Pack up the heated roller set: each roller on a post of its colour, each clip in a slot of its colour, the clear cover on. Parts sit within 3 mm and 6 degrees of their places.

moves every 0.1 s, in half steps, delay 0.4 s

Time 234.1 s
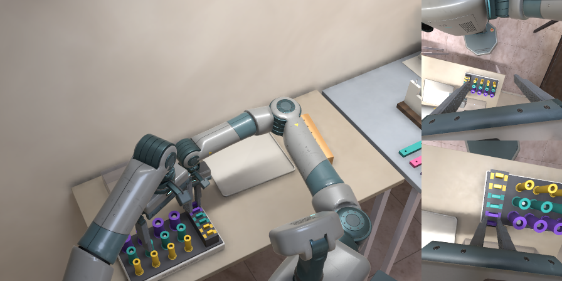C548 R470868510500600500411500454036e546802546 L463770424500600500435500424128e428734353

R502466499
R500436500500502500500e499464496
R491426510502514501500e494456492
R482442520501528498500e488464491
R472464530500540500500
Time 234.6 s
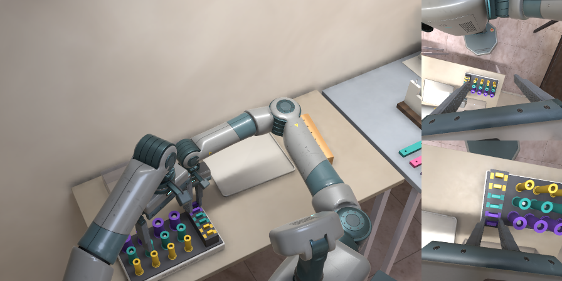C548 R470867510500600500411500454036e546802546 L463770424500600500435500424128e428734353

R466478536500544500505
R463486540500546500500
R463492540502546501500
R463494540502546501500
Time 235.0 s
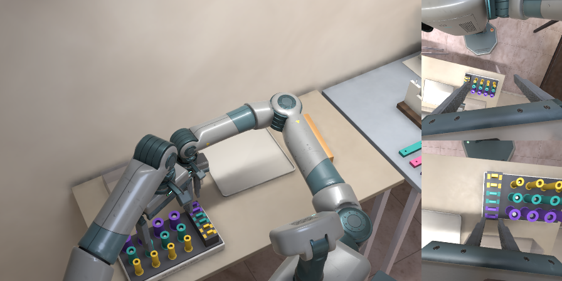C548 R467857513500600500406500466036e545795545 L463770423500600500435500424128e428734353

R461496539502546501500
R461496539500548500500
R461498539500548500500
R463498540502548501500
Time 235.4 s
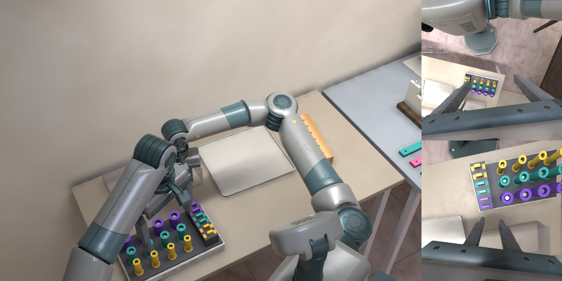C548 R460855520500600500400500493041e541794544 L463770424500600500435500424128e428734353

R463498540501546502500
R463498540501546502500
R463500540501546502500
R463500540502546501500
